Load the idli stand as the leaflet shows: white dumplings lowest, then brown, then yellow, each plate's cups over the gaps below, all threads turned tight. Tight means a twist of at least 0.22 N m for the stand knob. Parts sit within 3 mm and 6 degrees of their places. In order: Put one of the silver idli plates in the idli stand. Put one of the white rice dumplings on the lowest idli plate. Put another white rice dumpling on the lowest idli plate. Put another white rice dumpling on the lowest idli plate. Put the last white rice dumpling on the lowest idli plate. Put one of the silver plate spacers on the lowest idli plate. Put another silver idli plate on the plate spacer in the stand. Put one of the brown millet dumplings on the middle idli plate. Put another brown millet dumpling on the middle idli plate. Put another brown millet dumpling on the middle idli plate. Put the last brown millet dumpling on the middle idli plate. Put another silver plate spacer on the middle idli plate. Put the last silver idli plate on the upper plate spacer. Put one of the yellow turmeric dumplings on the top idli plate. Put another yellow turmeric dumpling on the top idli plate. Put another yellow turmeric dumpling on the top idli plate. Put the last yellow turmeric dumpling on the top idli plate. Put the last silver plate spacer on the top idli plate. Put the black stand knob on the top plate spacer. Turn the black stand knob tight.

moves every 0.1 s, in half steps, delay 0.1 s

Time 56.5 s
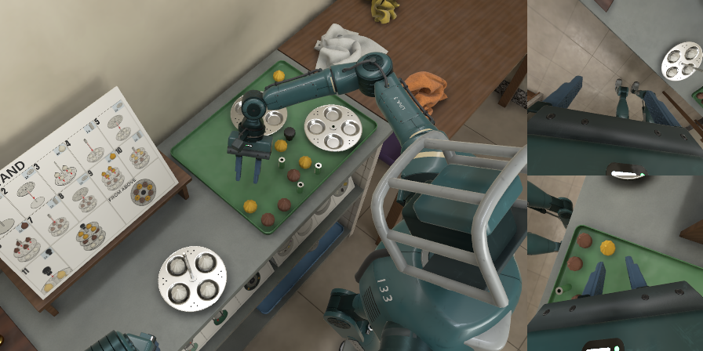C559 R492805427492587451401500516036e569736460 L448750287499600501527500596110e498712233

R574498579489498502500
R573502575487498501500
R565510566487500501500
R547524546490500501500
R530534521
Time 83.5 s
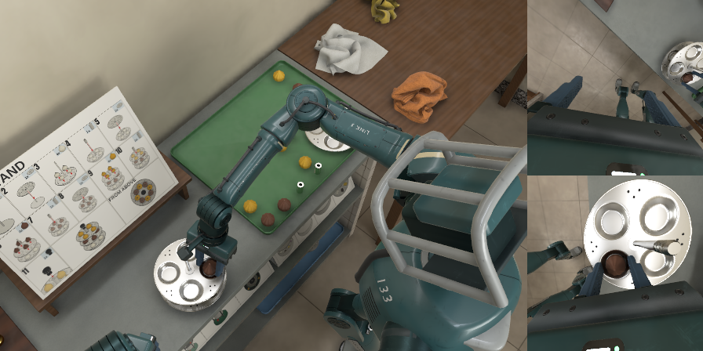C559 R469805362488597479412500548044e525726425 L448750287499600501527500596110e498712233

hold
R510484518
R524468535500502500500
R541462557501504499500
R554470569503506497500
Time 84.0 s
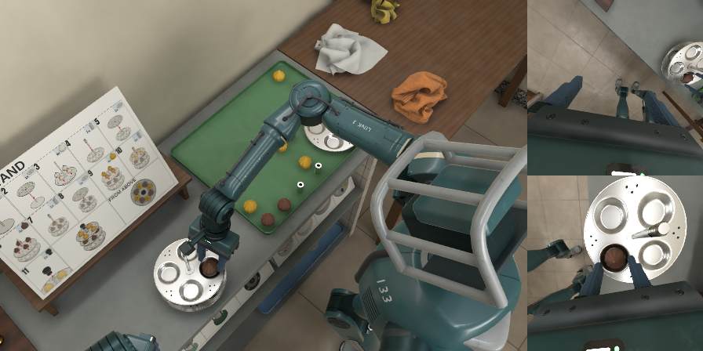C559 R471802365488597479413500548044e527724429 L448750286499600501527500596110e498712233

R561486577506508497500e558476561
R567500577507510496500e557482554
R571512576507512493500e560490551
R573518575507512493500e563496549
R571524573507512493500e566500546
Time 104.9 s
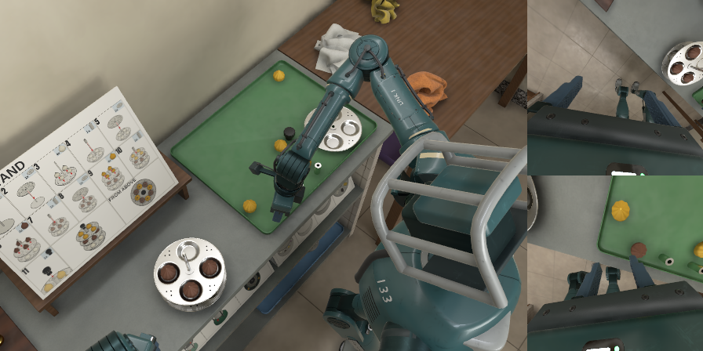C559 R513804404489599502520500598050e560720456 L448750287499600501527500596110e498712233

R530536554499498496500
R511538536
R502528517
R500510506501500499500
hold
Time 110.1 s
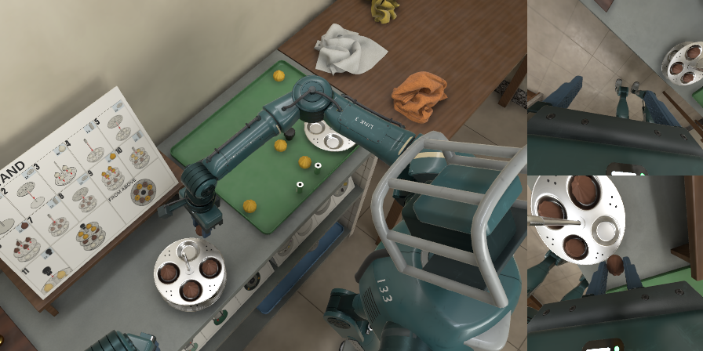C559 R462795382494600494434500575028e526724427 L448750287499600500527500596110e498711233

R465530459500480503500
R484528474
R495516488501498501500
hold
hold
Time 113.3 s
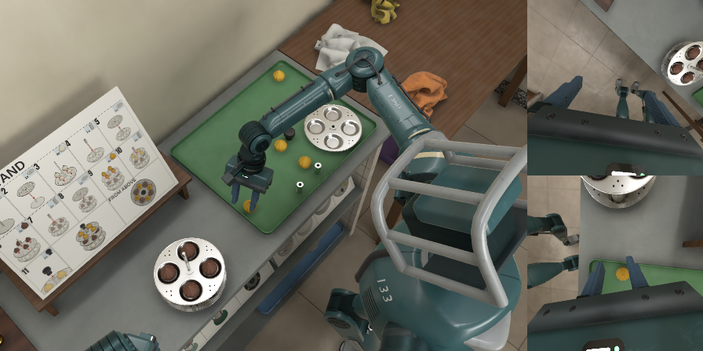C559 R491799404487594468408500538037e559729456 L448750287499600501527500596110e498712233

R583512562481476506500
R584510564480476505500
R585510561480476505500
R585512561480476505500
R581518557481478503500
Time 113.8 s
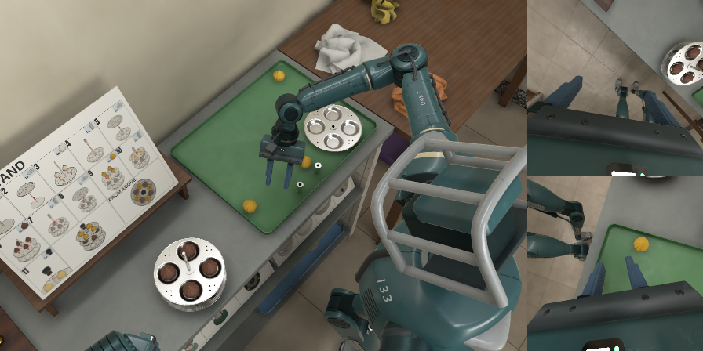C559 R512802420490586449402500519037e586733463 L448750287499600501527500596110e498712233

R574524549483480502500
R554534530487484501500
R532538512493490501500
R515528502497494500500
hold
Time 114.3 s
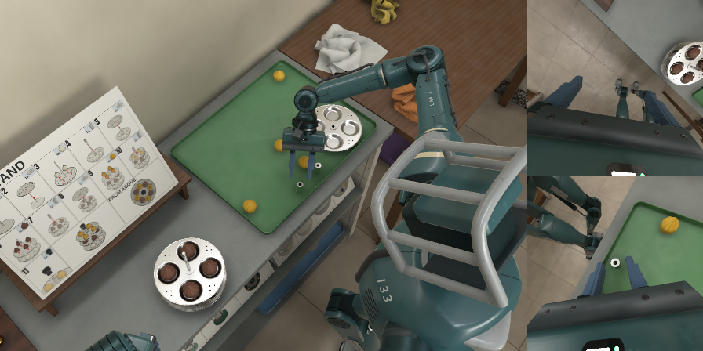C559 R527809429496579438400499505037e597735463 L448750287499600501527500596110e498711233

hold
hold
R498518489500500500495
R497536479500500500491
R498542480
R498534489e480500502
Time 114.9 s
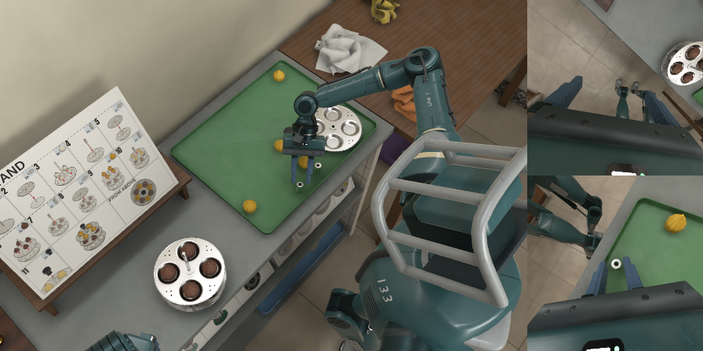C559 R527813427497579438400500505028e595736463 L448750287499600501527500596110e498711233

R499522496e487498501
hold
hold
R501498501500500500472
hold
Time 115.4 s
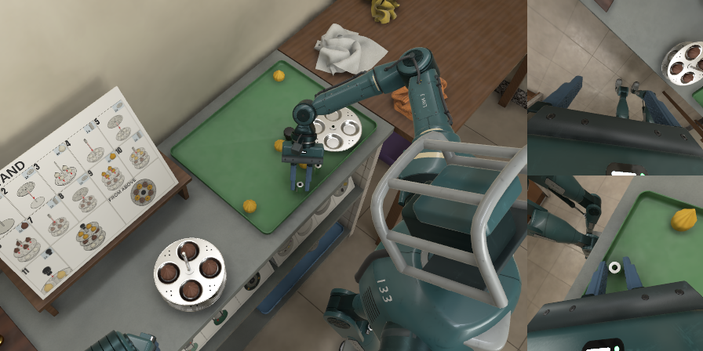C559 R526818425497579438400500505028e593736463 L448750287499600501527500596110e498712233

R500500500
hold
hold
hold
R497472497
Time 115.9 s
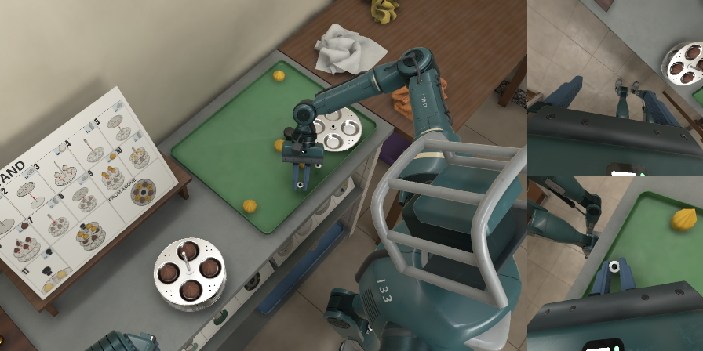C559 R526818425497579438400500504016e593736463 L448750287499600501527500596110e498712233

R493442493500502500500
R477420478500506500500
R461418463500512500500
R442424447500516500500
R431438438499518501500
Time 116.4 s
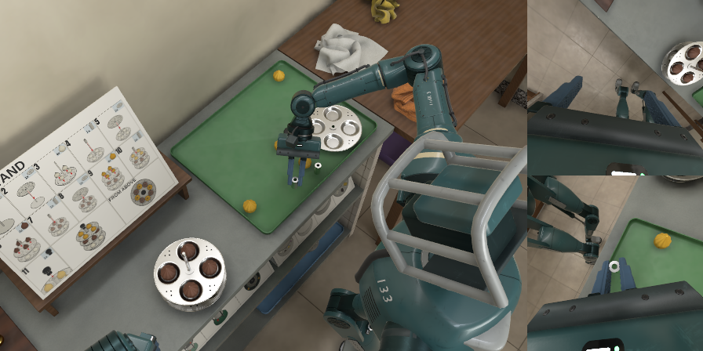C559 R521802420493579439401500511016e595734463 L448750287499600500527500596110e498712233

R424450431497518500500
R423456429497520500500
R423456429500522500500e432484496
R423456429500522500500
R421456431499522501500
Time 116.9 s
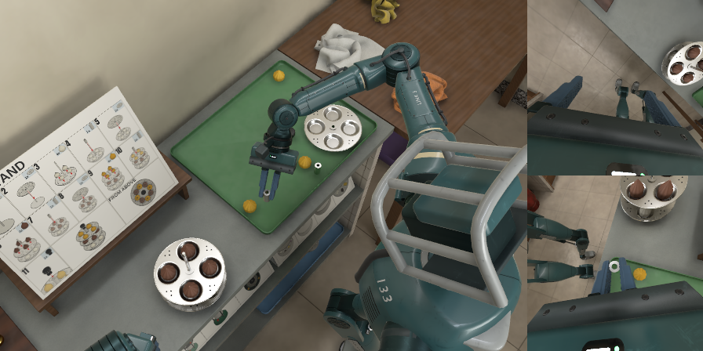C559 R501789402483579441404500528016e581732463 L448750287499600500527500596110e498712233

R421458431499520501500
R421458431499520501500
R423458429500522500500e418468469
R424456431500522500500
R424456431500522500500
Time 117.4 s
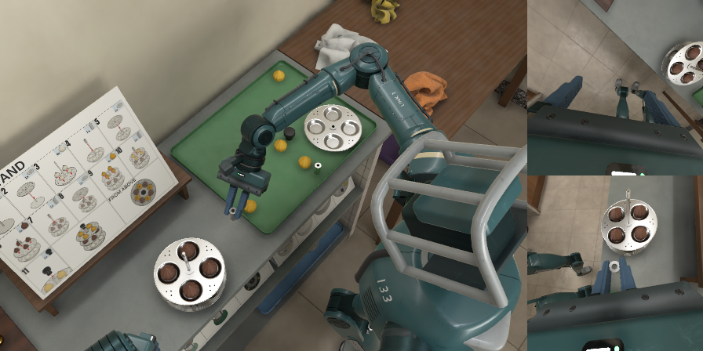C559 R483780385473579444410500544016e560727457 L448750287499600500527500596110e498712233

R424458431499520501500
R424460431499520501500e428466447
R424466431499518501500e430464440
R427476434500514500500
R445502450501508501500
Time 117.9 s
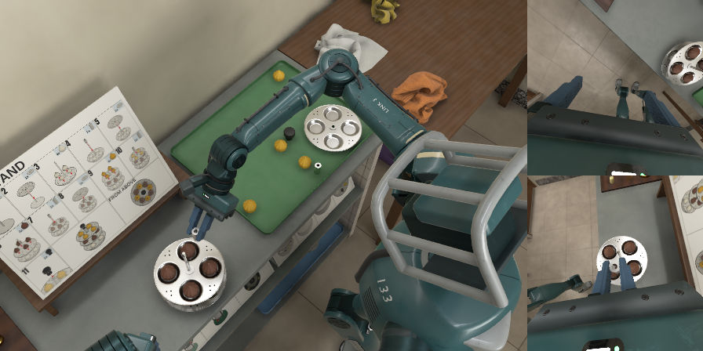C559 R462769365463579450420500560016e541718443 L448750287499600500527500596110e498711233

R465522470
R485524486
hold
hold
hold
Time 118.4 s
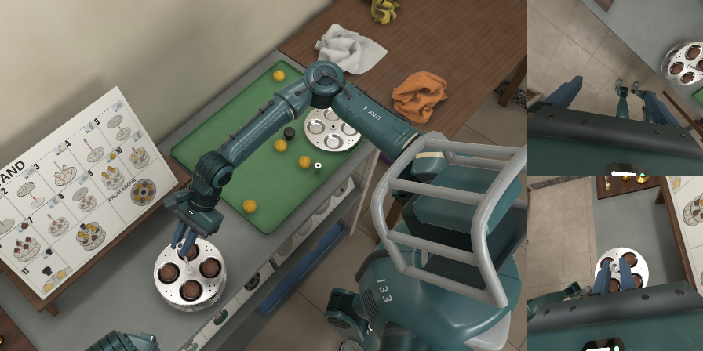C559 R455772359461579452421499562016e533718435 L448750287499600500527500596110e498712233

R503506503
R504510502
R504512502
R501510501
R500508500
R500508500
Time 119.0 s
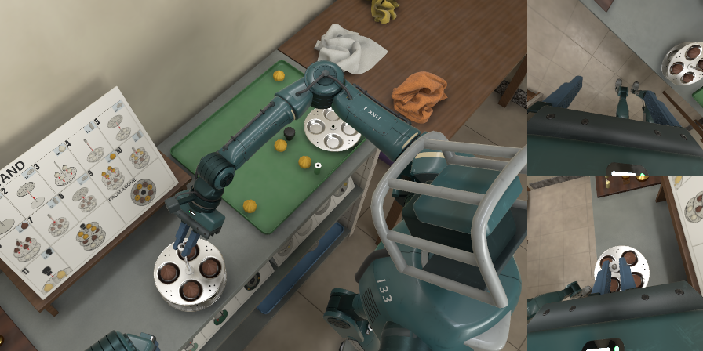C559 R456774360461579452421499562016e533719436 L448750287499600501527500596110e498712233

R500506500
hold
hold
R500522500
R500546500
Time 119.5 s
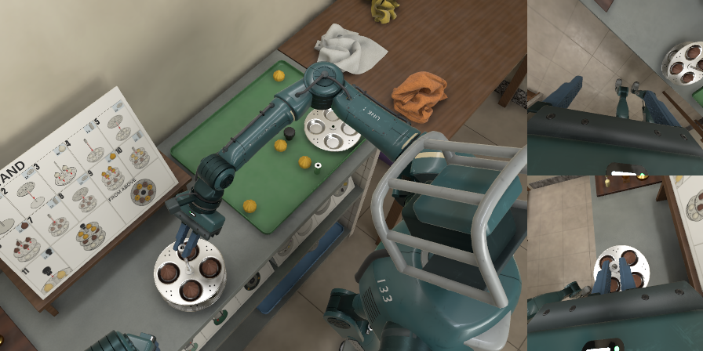C559 R456775360461579452421499562016e533720436 L448750287499600501527500596110e498712233

R500570500e494528497
R499580501e492530494
R499584501
R499572501
R500552500
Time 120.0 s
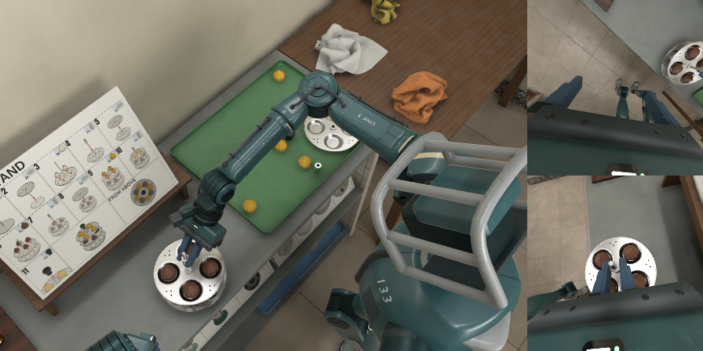C559 R456792360462579452421500562016e531727435 L448750287499600501527500596110e498711233

R500530500500502500512
R500514500
hold
hold
hold
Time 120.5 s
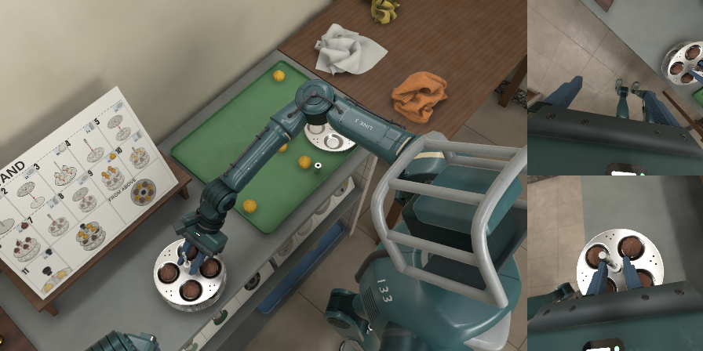C559 R456800360461579452422500562028e530732434 L448750287499600501527500596110e498712233

hold
R513480518
R529458536
R545444556e551466554
R557448567500502500500e568464560 Le500500500
R564460577500506500500e583470565
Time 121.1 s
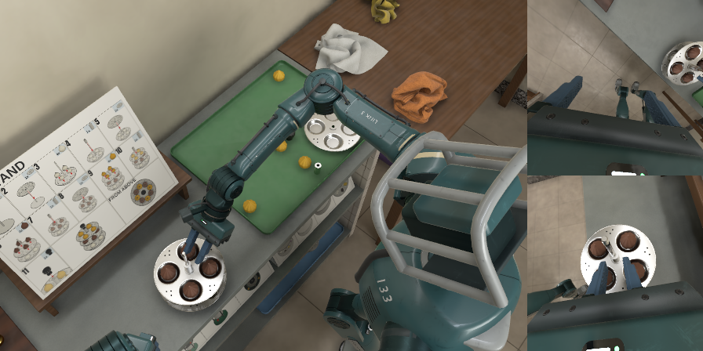C559 R461793366461579452422500562028e536728441 L448750287499600501527500596110e498711233

R571478584499508499500e593488564
R570492587500508500500
R573508587501510499503
R573516587501512499500
R573516587499512499500
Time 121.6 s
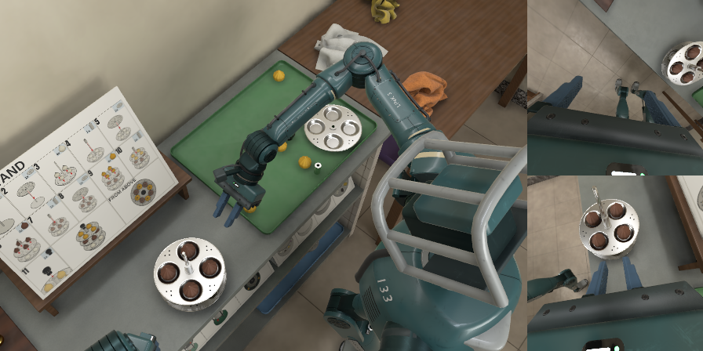C559 R478788388458578455427499568030e560725456 L448750287499600501527500596110e498711233

R573518587500512500500
R572518586500512500500
R570518587501510499500
R569518586500510497500
R570518587500512500500
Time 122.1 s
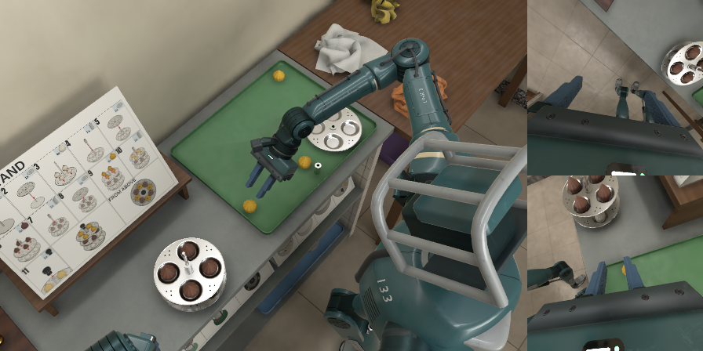C559 R497792411453578460434499575031e589729463 L448750287499600501527500596110e498711233

R573518587500512500503
R572516586500512500500
R569516586500512500500e588512472
R570518587501512499500e582516469
R573518587501512499500
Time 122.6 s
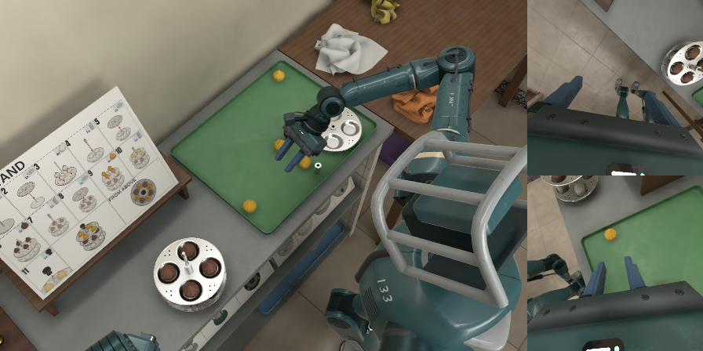C559 R513796431449578464442499581034e615733459 L448750287499600501527500596110e498712233

R572516586499512499500
R572518586499512499500
R570516587500512500500
R572518586501512499500e541518471
R573518587501512499500e535518474
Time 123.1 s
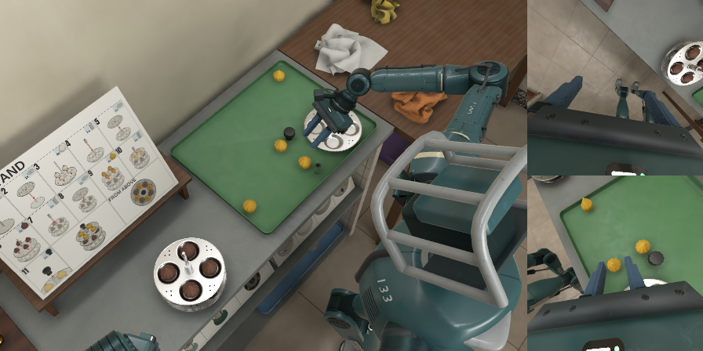C559 R533800456446578470452500588034e632735451 L448750287499600501527500596110e498711233

R571518584500512500503
R566524583500512500500
R558528574500510500500
R538538554501508499500
R519544534
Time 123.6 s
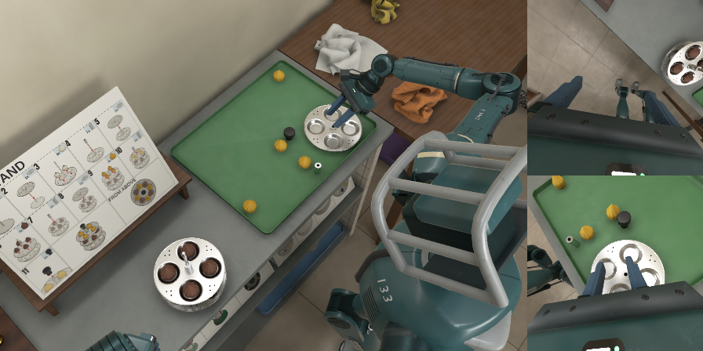C559 R550806477443578476461500592037e638739447 L448750287499600501527500596110e498711233

R503530516
R500510506500502500500
hold
hold
hold
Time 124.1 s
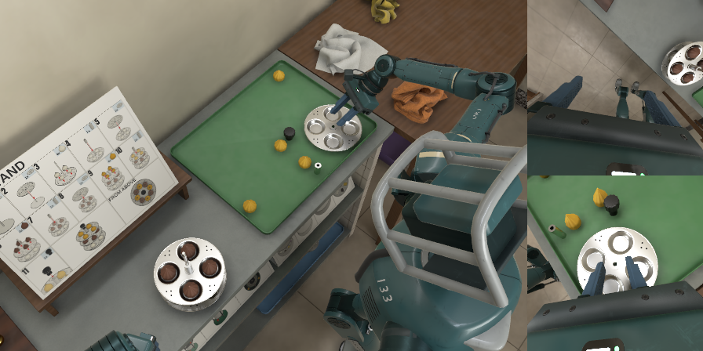C559 R553812482442579477463500593037e637740448 L448750286499600501527500596110e498711233

hold
R490514492500500500497
R482530486
R484536488
R493530495500500500497
R497518500
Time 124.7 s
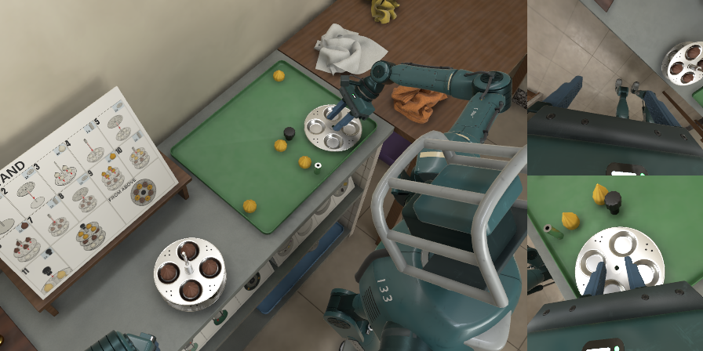C559 R551816480443579477463500593034e634740449 L448750287499600500527500596110e498711233

hold
hold
R500500500500500500469
hold
hold
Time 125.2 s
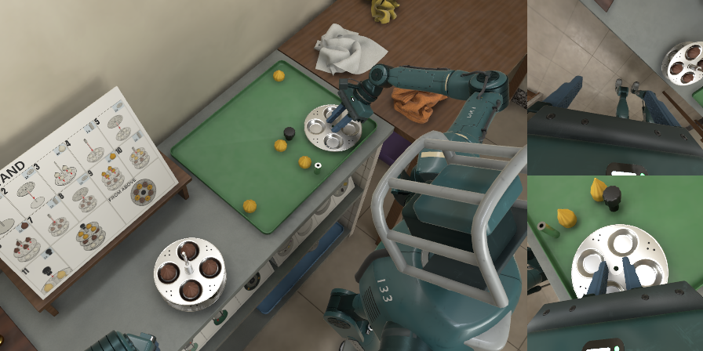C559 R550819480442579477463500593022e633741450 L448750287499600501527500596110e498711233

hold
hold
hold
R497470497500498500500
R492438488500496500500
R476418468500492500500
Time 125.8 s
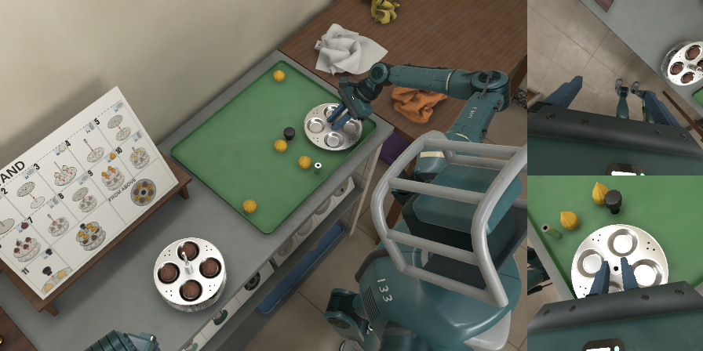C559 R550815480443579477463500593021e634740450 L448750287499600500527500596110e498711233

R460418447500486500500
R441432429500480500500e493492507
R434448417500476500500e481496515
R428460411500476500500
R428466411499476501500
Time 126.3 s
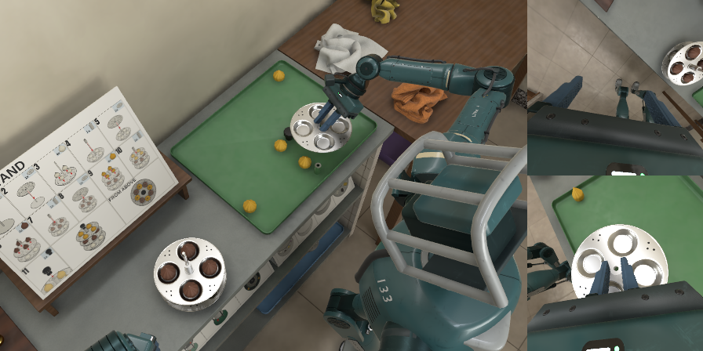C559 R537798463447579469449500586021e634737450 L448750287499600500527500596110e498712233

R430468410499476501500
R430466410499476501500
R430466410500476500500
R428466411500474500500
R428466411500474500500
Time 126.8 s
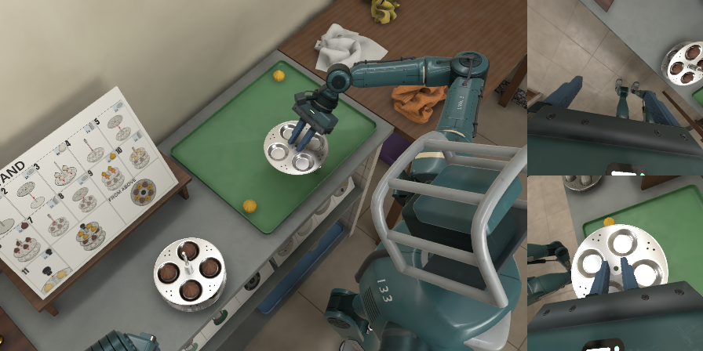C559 R519789440455579458432500573021e620734458 L448750287499600500527500596110e498711233

R430466410499476501500
R431466409499476501500
R431468411501476501500e399474510
R430466413501476501500e391468504
R430466413500476500500e393468497
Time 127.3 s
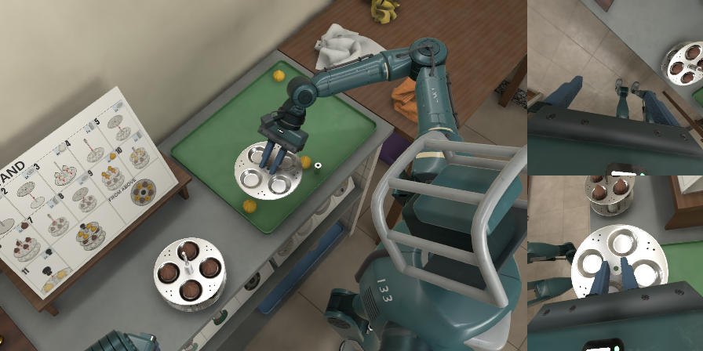C559 R502781416466579449417500556021e595729463 L448750287499600500527500596110e498711233

R431466411499476501500e389474487
R431466411499476501500e389476479
R432466413500476500500e393478470
R431466411500476500500e392478460
R431472411500478500500e394482451
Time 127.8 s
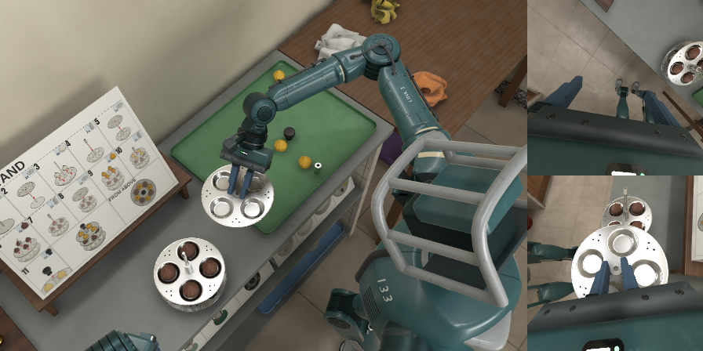C559 R484773393478579443407500536021e566721459 L448750287499600500527500596110e498711233

R430474413500482503500e398488444
R431484414499486501500e408494440
R429490416499490501500e414496435
R432498419
R435504424
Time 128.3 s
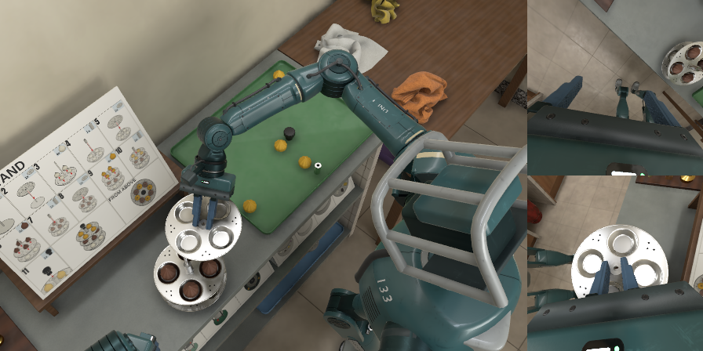C559 R466768370486579440403500522021e540718443 L448750287499600500527500596110e498711233

R449518441
R465528461
R482524484
hold
hold
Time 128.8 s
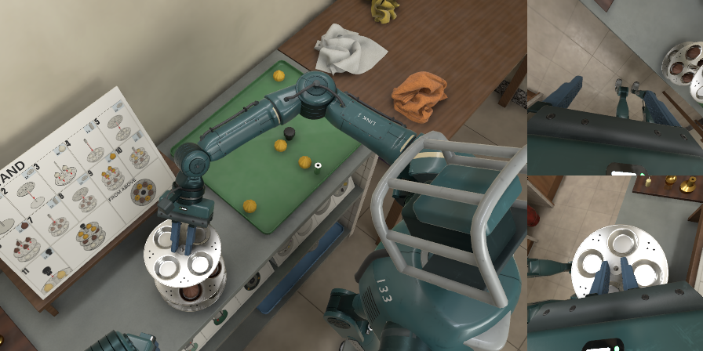C559 R456773359486578440403500523021e529722431 L448750287499600500527500596110e498711233

hold
hold
R499506501
R499510501
R500514500
R500510500
